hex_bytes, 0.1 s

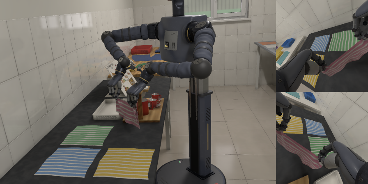R -172 509 1514, 5 100 -7, -76 -1 -65, 0, tips 19 47 121, 24 57 125, 8 52 124, -10 43 56, -22 42 51. L -66 507 1358, -6 100 8, 88 2 48, 0, tips 13 -42 125, 24 -51 126, 6 -52 126, -10 -42 56, -22 -42 51. Base. Camera 706, -3 31 95, 100 8 0

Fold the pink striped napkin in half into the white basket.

800800800800800800FFF800800800800800800800800800800800800800800800800800800800800800FFF80080080080080080080080080080080080080080080080080073A
